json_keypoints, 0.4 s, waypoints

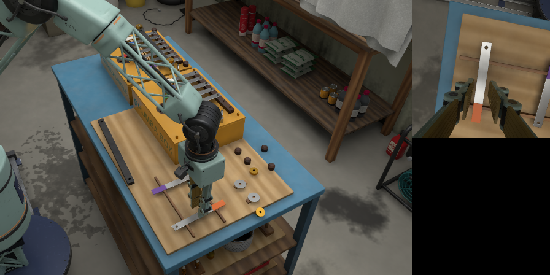R 611 -559 71, 0 1 -100, -5 100 1, 31. Base. Camera 206 -1215 1072, 39 62 -68, 86 -51 3
{"arm": {"points": [610.7, -559.4, 190.6, 612.2, -584.1, 70.4, 609.9, -533.3, 70.7]}, "base": [0.0, 0.0, 0.000]}

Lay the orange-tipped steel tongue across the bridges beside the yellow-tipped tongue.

{"arm": {"points": [611.3, -559.1, 160.8, 612.7, -584.5, 40.8, 610.4, -533.7, 40.8]}, "base": [0.0, 0.1, 0.000]}
